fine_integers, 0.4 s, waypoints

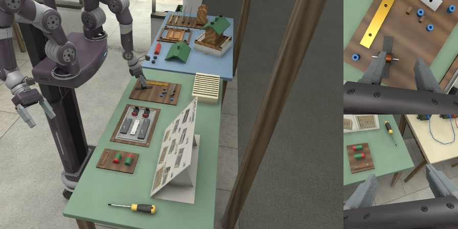R 93 -484 312, 66 -38 -65, -20 -92 33, 94. L 336 178 85, 37 15 -92, 37 -93 -1, 56. Base. Camera 701 -1195 1074, -10 74 -66, 98 17 5
9321,-48352,31173,25438,-925,10360,9400,33562,17786,8467,-29428,-5635,-6134,5600,0,0,0

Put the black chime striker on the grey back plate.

9322,-48351,31171,25427,-920,10361,9400,30434,19811,9645,-29343,-6121,-6020,5600,-1,7,0
